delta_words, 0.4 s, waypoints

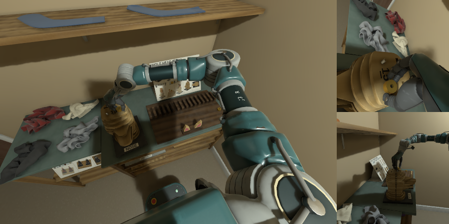R -254 449 355, 1 100 0, -98 1 22, 30, tips 15 24 124, 24 69 125, 6 69 125, -10 39 64, -21 39 58. Base. Head -20 53. Camera 724, 0 80 59, 100 0 0

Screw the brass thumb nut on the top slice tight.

R away 1 ccw 37 close 6t500505500i500497501m500495500r500501501l500500502 B500500500 E500500
